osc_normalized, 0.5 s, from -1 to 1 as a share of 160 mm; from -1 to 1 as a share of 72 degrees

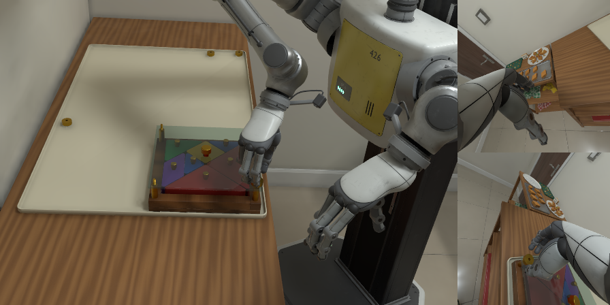R 439 96 109, 1 -1 -100, 85 53 0, 34, tips 14 25 135, 26 75 135, 7 76 135, -11 43 71. L 472 423 234, 0 0 -100, -100 0 0, 104, tips 9 10 133, 25 -112 135, 6 -113 135, -11 -113 131. Base. Camera 943 894 810, -39 -72 -57, -90 43 6

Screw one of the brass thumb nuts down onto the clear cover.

[0.005, 0.003, -0.089, 0.003, -0.001, 0.200, 0.60, 0.007, 0.050, 0.000, 0.000, -0.053, 0.007, 0.001, -0.042, 0.004, 0.000, 0.000, 0.000, 0.001, 0.002, -0.001, 0.000, 0.000, 0.000, -1.00, 0.000, 0.000, 0.000, 0.000, 0.000, 0.000, 0.000, 0.000, 0.000, 0.000, 0.000, 0.000, 0.000, 0.000, 0.000]
